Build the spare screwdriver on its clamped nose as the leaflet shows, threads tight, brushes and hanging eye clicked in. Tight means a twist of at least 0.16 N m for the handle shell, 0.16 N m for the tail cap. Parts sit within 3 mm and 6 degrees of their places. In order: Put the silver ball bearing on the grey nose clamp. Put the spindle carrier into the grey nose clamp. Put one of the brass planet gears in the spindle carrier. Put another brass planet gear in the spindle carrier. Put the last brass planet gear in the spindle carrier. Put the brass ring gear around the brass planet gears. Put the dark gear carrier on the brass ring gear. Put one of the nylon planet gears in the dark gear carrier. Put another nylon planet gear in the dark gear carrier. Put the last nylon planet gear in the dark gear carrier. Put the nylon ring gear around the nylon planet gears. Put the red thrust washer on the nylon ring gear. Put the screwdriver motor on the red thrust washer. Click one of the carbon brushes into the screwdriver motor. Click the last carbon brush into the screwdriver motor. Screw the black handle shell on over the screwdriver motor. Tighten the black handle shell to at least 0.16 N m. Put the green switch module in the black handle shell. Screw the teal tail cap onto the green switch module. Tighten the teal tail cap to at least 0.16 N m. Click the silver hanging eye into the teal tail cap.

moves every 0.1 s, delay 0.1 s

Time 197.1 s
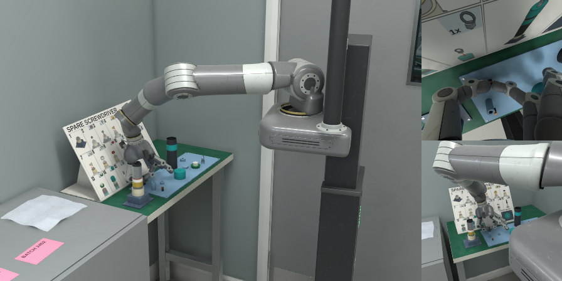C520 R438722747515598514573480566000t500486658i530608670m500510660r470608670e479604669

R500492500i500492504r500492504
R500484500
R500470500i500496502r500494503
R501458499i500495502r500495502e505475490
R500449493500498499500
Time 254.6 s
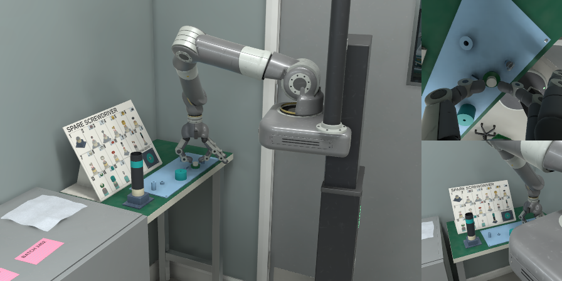C520 R487719790500600500600500508023t500475658i530623659m500522660r470622660e484585717

hold
Rt500504500i500502498m500496500r500503497
Rt500505500m500495500
hold
Rt500504500m500495500
Rt500500501m500499500
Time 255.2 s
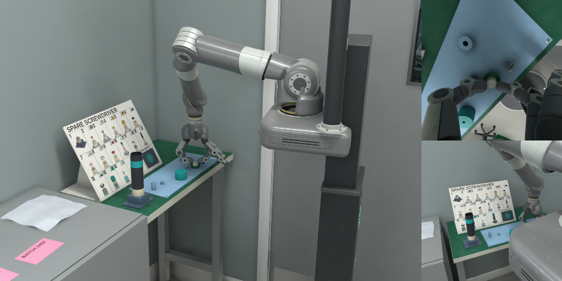C520 R486720790500600500600500508016t500479658i530622659m500518660r470621660e484585717

Rt500500499i500502498m500498499r500503497
Rt500502498i500499501m500495497r500500499
Ri500496503m500496498r500498502
Rt500504498i500495504m500494498r500496503
Ri500493505r500496503
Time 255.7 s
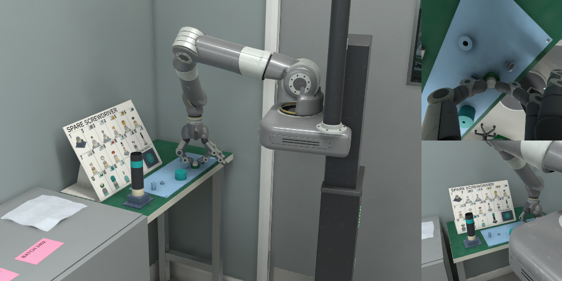C520 R486720790500600500600500508014t500479658i530620661m500517660r470617664e484585717

Ri500492506m500493497r500495504
Ri500492506r500497502
Ri500492505r500498501
hold
R500499500t500505498i500496502r500496502
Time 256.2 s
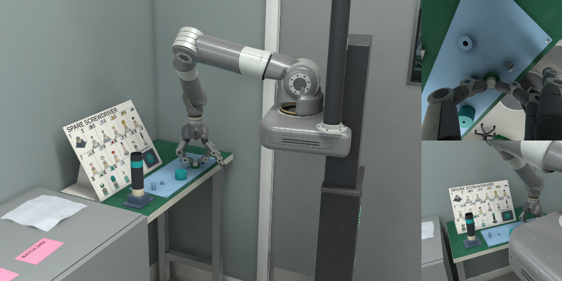C520 R487720790500600500600500508014t500479658i530610669m500516660r470610669e484585717

R500497500i500494503r500494503
R500492500i500494503r500494504
R500485499500499500500i500494503r500494503
R495475492500495500500i500495503
R489467483500489500500i500495502r500498501
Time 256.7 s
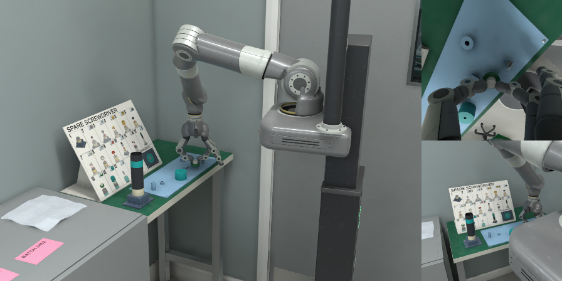C520 R487716790500600500600500508014t500479658i530600674m500516660r470602673e485582716

R481468471500481500500r500497501
R475472461500474500500
R472475456500471500500
R472476455500471500500r500497501e508474465
R473476456499472499500
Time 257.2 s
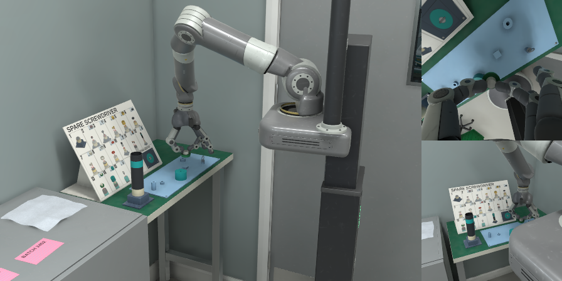C520 R476700773499600501589500545014t500479658i530595676m500516660r470597675e488565701

R472476457499472499500
R472476457499471500500
R472475456500471500500
R472475456500471500500
R472476456499472500500
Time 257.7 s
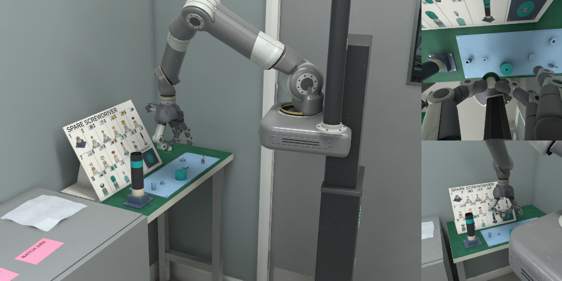C520 R461687749500600501552500586014t500479658i530595676m500516660r470595676e495551684

R472476457499472499500
R472476457500471499500
R472476456500471500500
R473477457499472500500e511492486
R475485461499475500500
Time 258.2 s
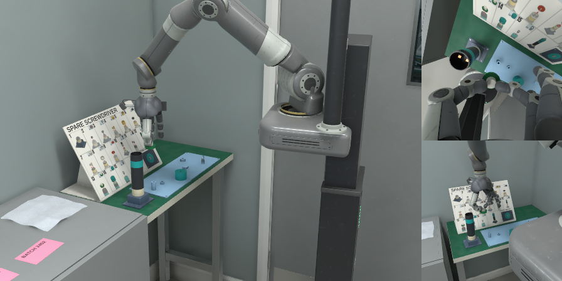C520 R445673724500600501498499600014t500479658i530595676m500516660r470595676e504543673

R478495466499478500500
R486504480499487500500
R496511494500496500500
R500510500
R500505500
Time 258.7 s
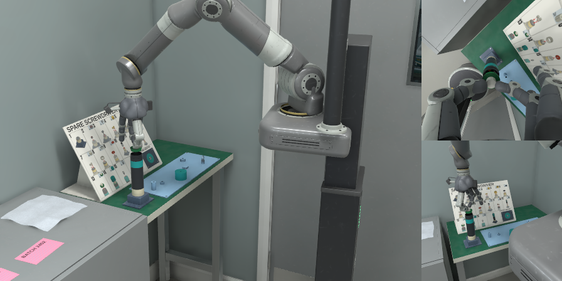C520 R436671710500600500467500594014t500479658i530595676m500516660r470595676e504543669

hold
hold
hold
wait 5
R500501500
R500502500499499499500
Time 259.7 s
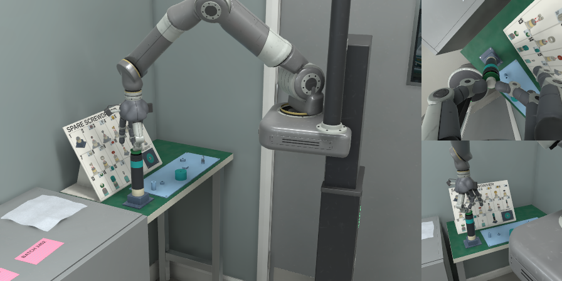C520 R436673710500600500467500594014t500479658i530595676m500516660r470595676e504544669

R500502500
R500502501500500500500t500505497m500494498
R501503500
R501503500
R500503500
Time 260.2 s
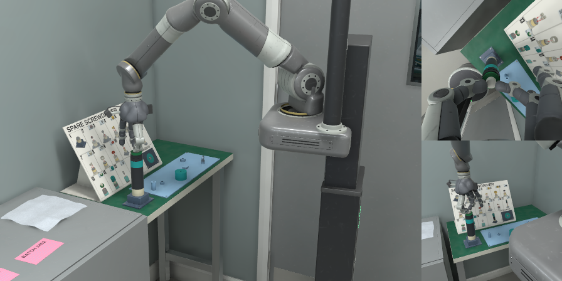C520 R436674710500600500466500594014t500480658i530595676m500517661r470595676e503545670

R500504500
R500504500
hold
hold
R500501500t500503498m500495498
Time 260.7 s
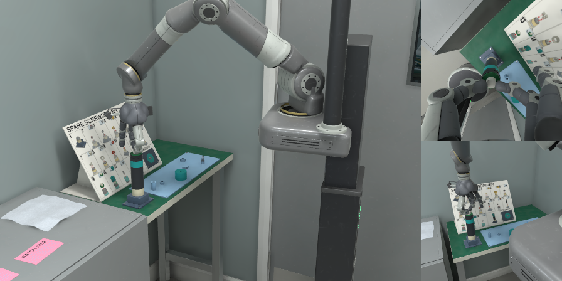C520 R436675710500600500466500594014t500480658i530595676m500517660r470595676e502545670

Rt500501499m500498499
Rt500499500m500501500
R500501500t500498500m500503500
Rt500496500m500504500
Ri500505497m500505500r500505497
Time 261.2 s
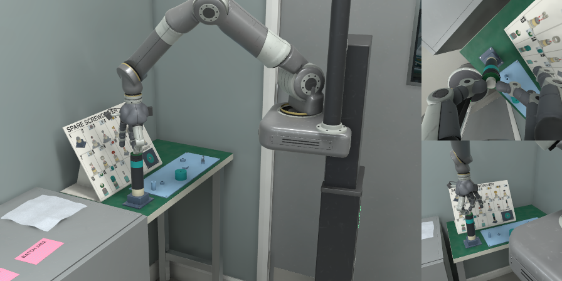C520 R436676710500600500466500594015t500479658i530595676m500517660r470595676e502546670

Ri500516491r500516492
Rt500499500i500517491r500517491
Ri500521487r500519488
Ri500515489r500514489
Ri500510492r500511491
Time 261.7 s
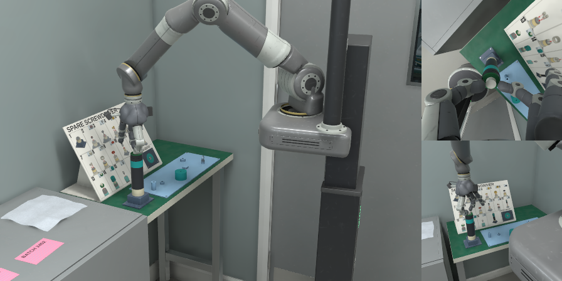C520 R436676710500600500466500594024t500475658i530617663m500522660r470615665e502546670

Ri500504496r500507494
Ri500505496
R500499500i500505496
R501492501500499500500
R503486504500495500500t500496500i500501499m500504500
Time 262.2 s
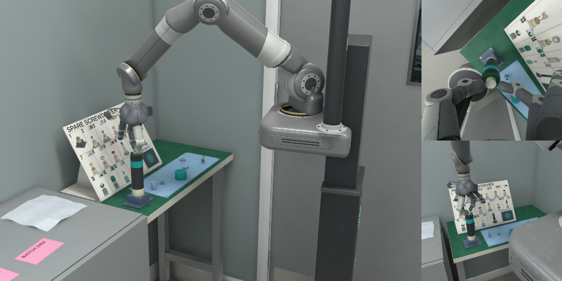C520 R436676710500600500466500594024t500475658i530624658m500522660r470624657e502546670

R511493515500484500500t500488501i500501499m500512500
R519505527500472500500
R524515534500464500500i500502498
R525519536500461500500t500496500
R526521536500460500500t500498499
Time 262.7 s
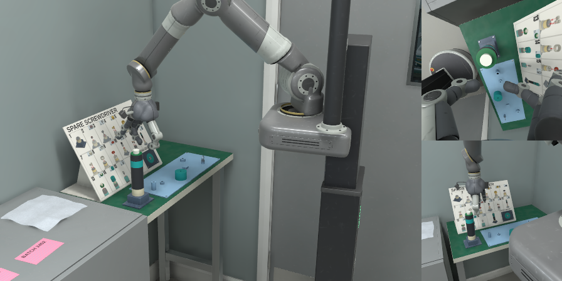C520 R445677723500600500428500569046t500464659i530623659m500534660r470624657e505541680

R526521536500461500500
R527522537500461500500
R526521536500460500500e502504541
R526521536500460500500e504505541
R526521536500461500500e506507544
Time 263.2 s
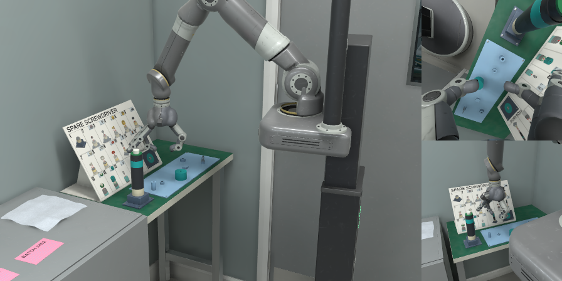C520 R459689743500600500400500499048t500463658i530623659m500534660r470624657e505541703

R526523536500461500500e508509545
R525525534500462500500e508512544
R520530527500470500500e504518539
R513533519500480500500e499521531
R507528510500489500500e495519519
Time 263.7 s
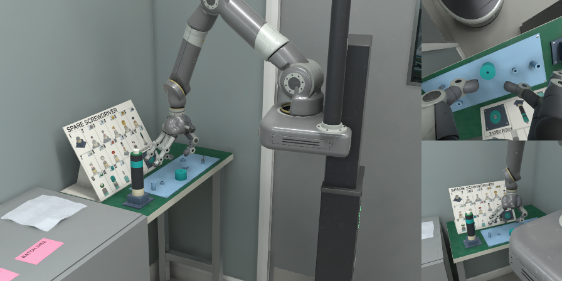C520 R471702759500600500420500441048t500463658i530623659m500534660r470624657e509547727

R502519503
R501511500
R500505500
R500501500
hold
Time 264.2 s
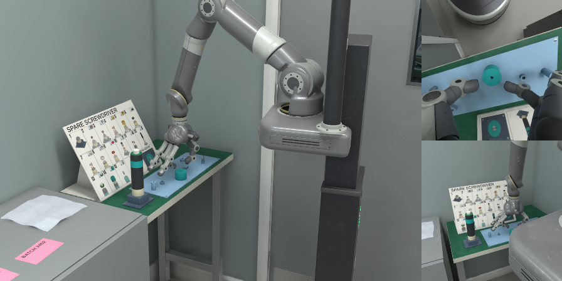C520 R472711762501600500426500433048t500463658i530623659m500534660r470624657e506554733

hold
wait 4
R500507500
R500514500
R500516500
R500512500
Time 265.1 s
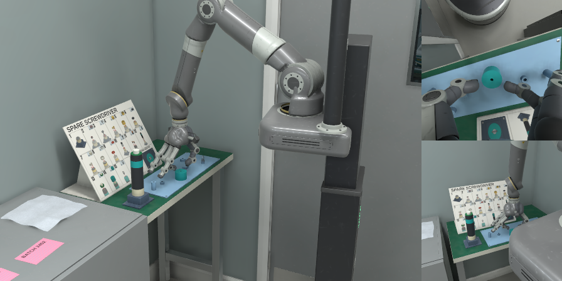C520 R473714761501600500426500433048t500463658i530623659m500534660r470624657e505556734

R500507500500500501500
hold
hold
Rt500504500i500502498m500496500
Rm500495500
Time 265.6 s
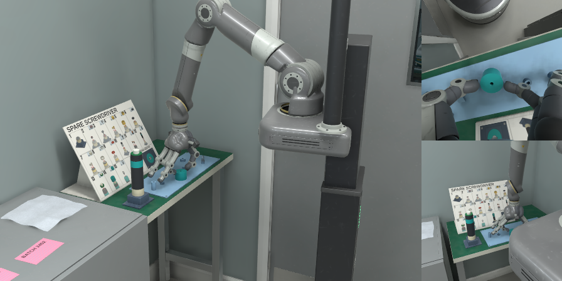C520 R472718762500600500426500433048t500463658i530623659m500534660r470624657e504559735

Rt500504500m500495500
Rt500506500m500495500
Rt500501500m500499500
Rt500505499i500501499m500492497r500498502
Rt500509496i500498502m500485493r500493506
Rt500513494i500494505m500480490
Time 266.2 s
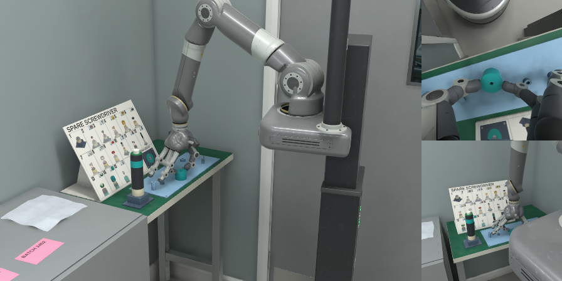C520 R472718762500600500426500433039t500467658i530621660m500530660r470624657e504559735

Ri500492506r500492506
Ri500491506m500480491r500492506
Ri500493505r500492506
Ri500492505r500492505
Ri500492505r500492505
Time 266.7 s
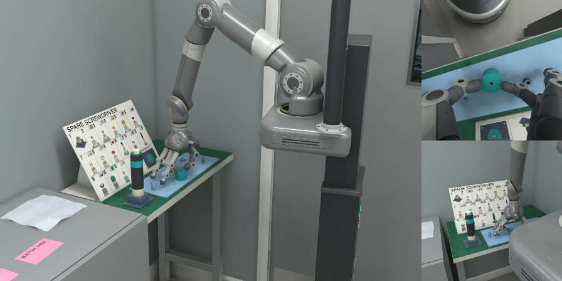C520 R472718762500600500426500433038t500468658i530611668m500529660r470612667e504559735

Rt500513494r500492505
R500499500i500494503r500492505
R500497500r500493504
R500490500i500496502
R500481499500499500500i500496502
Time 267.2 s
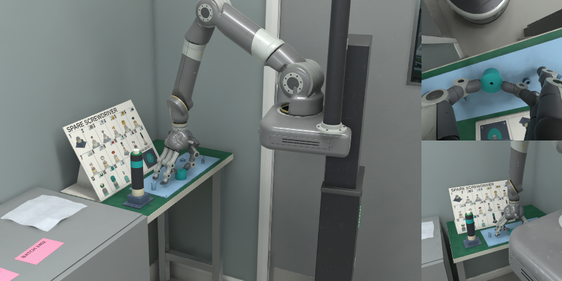C520 R472717762500600500426500433038t500468658i530601674m500529660r470600674e505558735

R497467495500494500500
R492456489500487500500
R484454478500475500500i500498501r500498500
R477458467500465499500
R473462462500459499500i500498500r500498501e508479477
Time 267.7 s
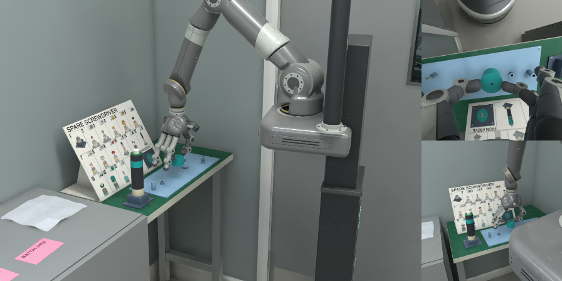C520 R469699756499600500442500419038t500468658i530597676m500529660r470597675e512545728

R472464461500457499500e508483480
R472465461500456500500e509486485
R472465462500457500500e509488488
R473465461499457499500e507490490
R472465461499457499500
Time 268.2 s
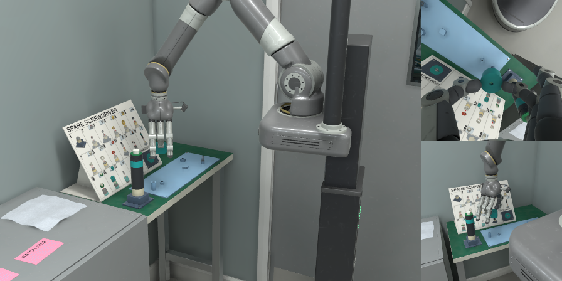C520 R454678735500600501520501402038t500468658i530595676m500529660r470596676e517535718

R472465462500457500500
R473468463500458500500
R476482465499462500500
R480499471499468500500
R487510484500481500500
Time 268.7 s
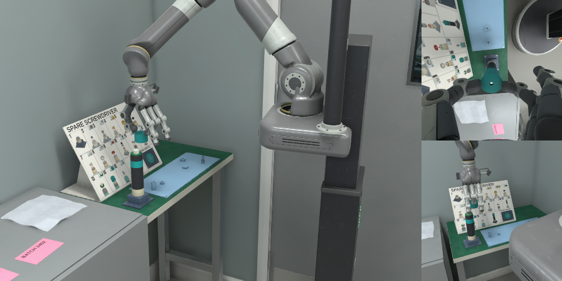C520 R439662714500600500584500446038t500468658i530595676m500529660r470596676e518533714

R496514494
R500511499
R501506501499500501500
hold
hold
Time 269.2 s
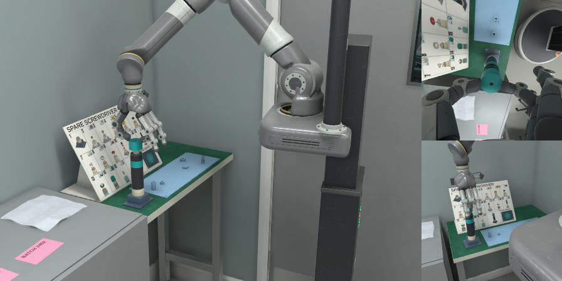C520 R436667710500600500592500461038t500468658i530595676m500529660r470596676e513536715

hold
hold
R500500500
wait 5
R500501500
R501502500501500499500
R501505500
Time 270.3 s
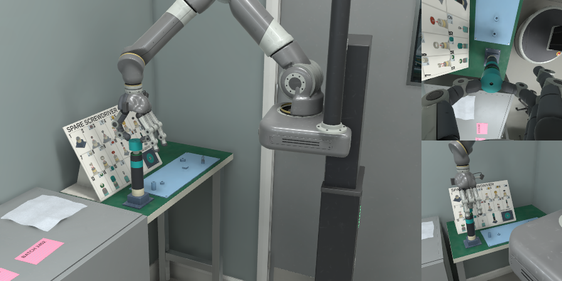C520 R436667710500600500592500462038t500468658i530595676m500529660r470596676e514536715

R500507500
R500507501t500514493i500499501m500480492r500499500
R500506501
R500504500
R500503499
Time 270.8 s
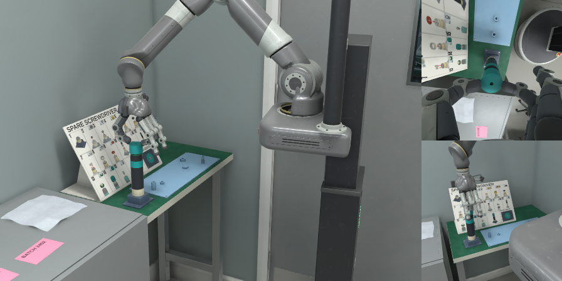C520 R436670710501600501592500462038t500468658i530595676m500529660r470595676e512538715

R500503500
R500504500
R500504500
R500504500
R500503500
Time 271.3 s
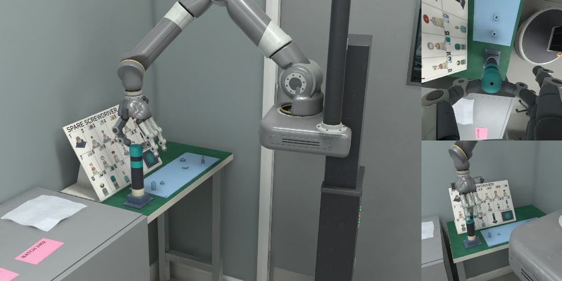C520 R436672710501600501592500462038t500468658i530594677m500530661r470594676e511539715

hold
hold
R500501500500513500500
R500501500500527501500
R500501500500541501500
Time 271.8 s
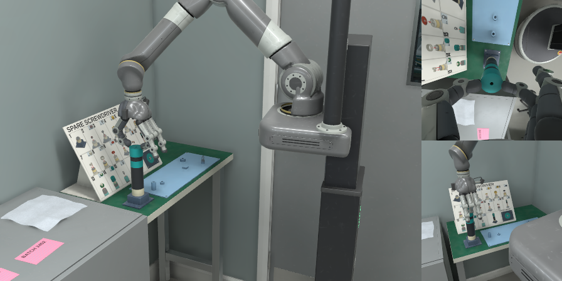C520 R436673710501600501591499459038t500468658i530594677m500529660r470594676e510539715

R500501500500552500500
R500502500500556500500e496498479
R500502500500556500500
R500501500500556500500
R500502500501557500500
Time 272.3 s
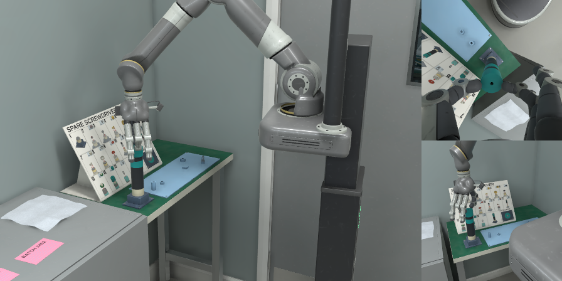C520 R436673710500600499516499401038t500468658i530594677m500529661r470595676e509538706

R500502500501557500500
R500502501500556500500
R500502501500557500500
R500502501500557499500
R500502501500556499500e495503477
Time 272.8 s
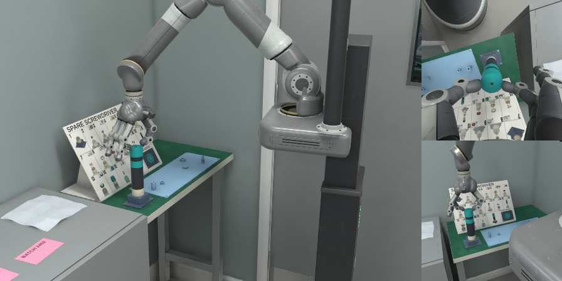C520 R436673710500600499428499431038t500468658i530594677m500529660r470595676e508537696

R500502501500556500500
R500502501501557500500
R500502501500557499500
R500502501500556499500
R501502501500556500500
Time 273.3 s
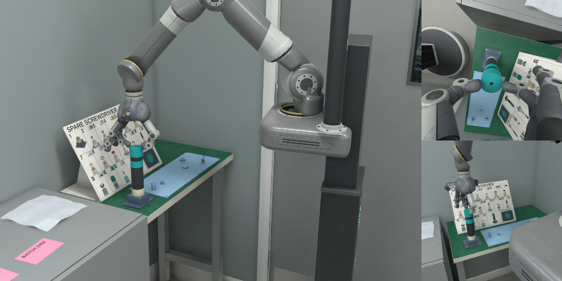C520 R436673710499600499409500541038t500468658i530594677m500529660r470595676e506539684

R501502501500557500500
R501502501500557499500
R501502501500557499500e494512472
R501502500500556500500
R501502500500556500500
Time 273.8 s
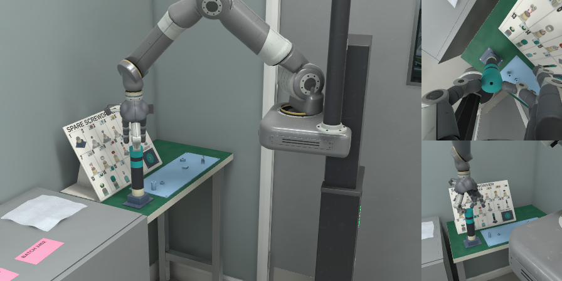C520 R436673710500600500494500600038t500468658i530594677m500529660r470595676e504543671

R501502500500557500500
R501502500500557500500
R501502500500557500500
R500502500500557500500
R500502500500556500500
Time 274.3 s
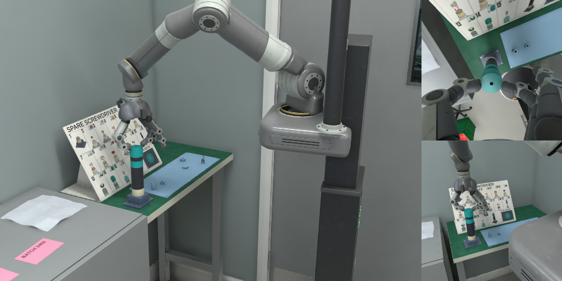C520 R436673710500600501585500553038t500468658i530594677m500529660r470595676e502551657

R500502500500556500500
R500502500500555500500
R500502500500545500500e495523482
R500502500500533500500
R500502500500518500500
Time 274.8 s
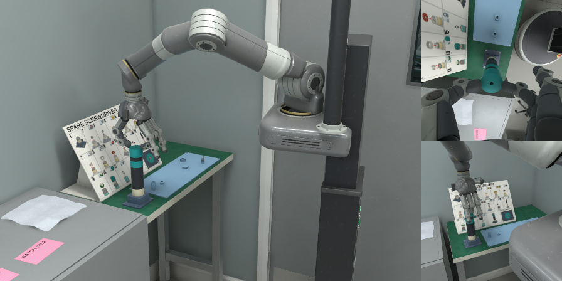C520 R436673710501600501593500463038t500468658i530594677m500529660r470595676e499563646

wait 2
Rt500510495m500485494
Rt500504499m500495499
Rt500499500m500501500
Rt500498500m500502500
Rt500496500m500504500
Rt500495500m500505501
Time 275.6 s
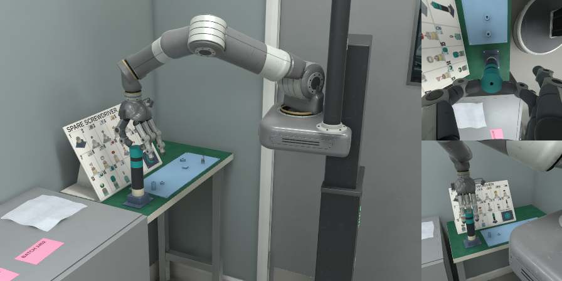C520 R436673710501600501582500443040t500467658i530594677m500530660r470595676e499565644

Rm500505501
Ri500510495m500502500r500510495
R500499500500498500500t500499500i500517491r500517491
R500500501500488500500i500520488r500517490
R500500501500475500500i500516489r500516489
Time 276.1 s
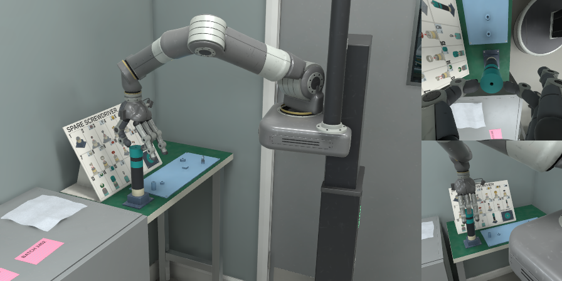C520 R436673710501600501584500446048t500463658i530606671m500535661r470607670e499565644

R500499501499460500500t500501500i500514490r500514489
R501499500499449500500i500510492r500511492
R500500500500445500500r500507495
R500500500500444500500
R500499500500444500500
